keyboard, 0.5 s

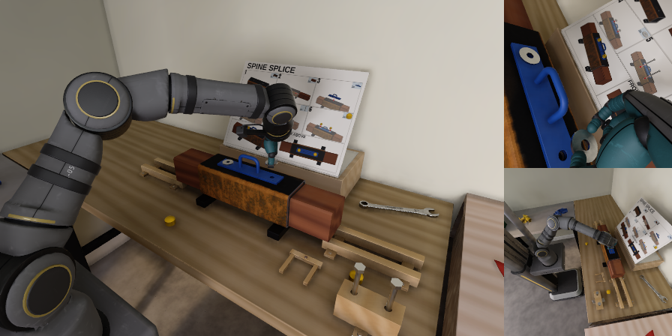R 43 356 668, -1 100 0, 8 0 100, 15, tips 14 20 91, 15 57 91, 5 37 54. Base. Camera 1348, -1 48 88, 100 2 0

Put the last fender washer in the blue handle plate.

> f18 e2 x15
